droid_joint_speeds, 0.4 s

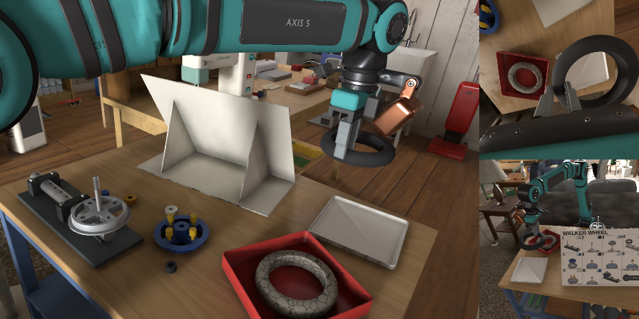R joints -5 15 76 0 88 75, 812 63 225, 0 0 -100, 94 35 0, 23. Camera 337 -352 488, 45 77 -45, 88 -47 7

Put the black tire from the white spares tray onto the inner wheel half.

[-0.13, -0.33, 0.11, -0.01, 0.21, -0.69, 1.00]
